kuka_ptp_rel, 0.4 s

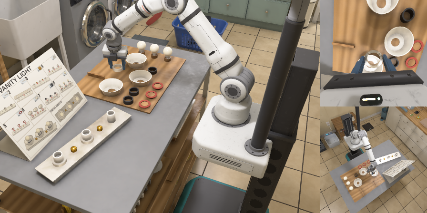R joints 5 39 91 -16 47 80, 659 -93 125, 5 -20 -98, -96 -26 0, 53. Torso joints 552. Base. Camera -62 1081 1015, 29 -71 -64, -92 -40 2

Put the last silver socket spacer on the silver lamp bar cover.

PTP_REL {A1 -9.22, A2 -4.11, A3 7.79, A4 -1.42, A5 -1.66, A6 11.24}
GRIP(42.2)
